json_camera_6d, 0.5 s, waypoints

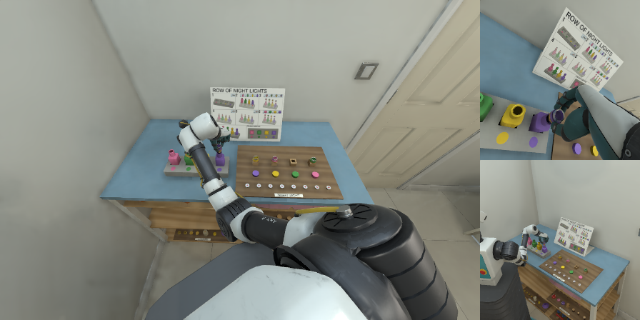R -99 -62 746, 0 66 75, 29 -72 63, 23, tips 15 28 124, 24 66 126, 7 66 125, -10 43 56, -22 42 51. Base. Head -32 49. Camera 680, 0 -65 -76
{"arm": {"position": [-0.099, -0.062, 0.746], "rotation": [-0.958, -0.217, 0.188, 0.287, -0.722, 0.630], "gripper": 0.023, "thumb": [0.015, 0.028, 0.124], "index": [0.024, 0.066, 0.126], "middle": [0.007, 0.066, 0.125], "ring": [-0.010, 0.043, 0.056], "little": [-0.022, 0.042, 0.051]}, "base": [0.000, 0.000, 0.000], "head": [-0.551, 0.854]}

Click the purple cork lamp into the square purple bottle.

{"arm": {"position": [-0.099, -0.040, 0.769], "rotation": [-0.958, -0.218, 0.187, 0.287, -0.722, 0.630], "gripper": 0.007, "thumb": [0.020, 0.059, 0.112], "index": [0.021, 0.049, 0.120], "middle": [0.005, 0.053, 0.120], "ring": [-0.011, 0.043, 0.056], "little": [-0.021, 0.041, 0.052]}, "base": [0.000, 0.000, -0.001], "head": [-0.550, 0.854]}
